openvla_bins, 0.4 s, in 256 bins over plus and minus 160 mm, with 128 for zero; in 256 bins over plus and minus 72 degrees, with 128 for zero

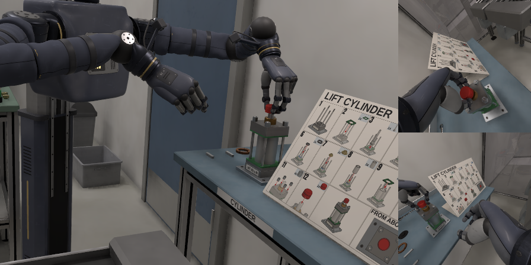R -5 -62 1076, 41 58 70, 73 24 -64, 11, tips 15 28 124, 15 65 125, 6 43 74, -10 40 66, -21 39 60. L 194 -67 1205, -8 96 26, -46 -27 85, 26, tips 14 -25 124, 24 -66 125, 7 -67 125, -10 -43 56, -22 -42 51. Base. Camera 427, 9 -96 -26

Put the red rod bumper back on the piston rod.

128 128 128 128 128 128 31 128 128 128 128 128 128 128 128 128 128 128 128 128 128 128 128 128 128 128 128 128 107 128 136 128 128 120 128 128 119 128 128 129 130 128 128 128 128 128 128
